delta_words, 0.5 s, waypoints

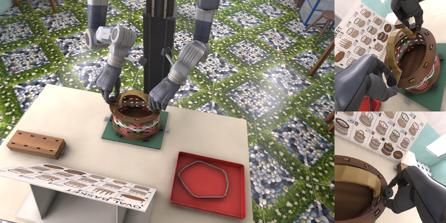R -166 665 597, 0 100 1, -52 1 -85, 12, tips 16 28 124, 15 66 126, 7 45 63, -10 43 56, -22 42 51. L 14 665 564, 0 100 0, 78 0 62, 13, tips 15 -28 125, 15 -66 125, 7 -45 63, -10 -43 56, -22 -42 51. Base. Camera 813, 6 77 63, 100 -7 0

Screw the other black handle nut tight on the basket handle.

R up 1 ccw 43 close 4t499502500i500496499m499499511r500497510l501497509 L left 2 up 1 ccw 43 close 2t499500499i500501500m499502512r500503510l501503509 B500500500
